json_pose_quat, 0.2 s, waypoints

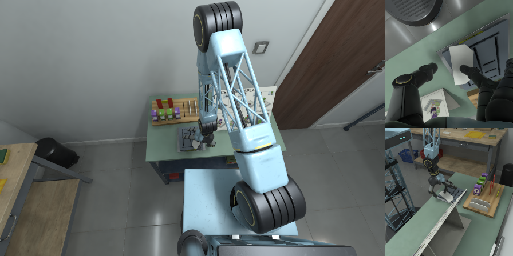R 467 137 60, 10 3 -99, 43 90 7, 52, tips 0 -39 176, 30 125 157, 0 37 178, -30 124 157. Base. Camera 6 204 1069, 49 0 -87, 1 -100 0
{"arm": {"position": [0.467, 0.137, 0.060], "rotation": [0.046, 0.222, 0.974, 0.025], "gripper": 0.052, "thumb": [0.000, -0.039, 0.176], "index": [0.030, 0.125, 0.157], "middle": [0.000, 0.037, 0.178], "ring": [-0.030, 0.124, 0.157]}, "base": [0.000, 0.000, 0.000]}

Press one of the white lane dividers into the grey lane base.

{"arm": {"position": [0.474, 0.144, 0.058], "rotation": [0.039, 0.340, 0.939, 0.017], "gripper": 0.060, "thumb": [0.000, -0.043, 0.176], "index": [0.030, 0.124, 0.157], "middle": [0.000, 0.041, 0.178], "ring": [-0.030, 0.125, 0.157]}}
